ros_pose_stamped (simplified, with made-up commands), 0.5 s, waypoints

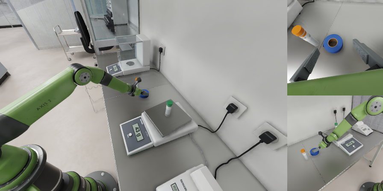R 679 -153 82, 73 -17 -66, -22 -98 0, 104. Camera 76 -446 669, 66 30 -69, 41 -91 0
pose: {position: {x: 0.6790, y: -0.1528, z: 0.0823}, orientation: {x: 0.905, y: -0.101, z: 0.410, w: 0.047}}
gripper: {position: 0.1038}

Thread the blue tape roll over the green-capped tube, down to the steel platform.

pose: {position: {x: 0.6893, y: -0.1424, z: 0.0736}, orientation: {x: 0.901, y: -0.094, z: 0.420, w: 0.044}}
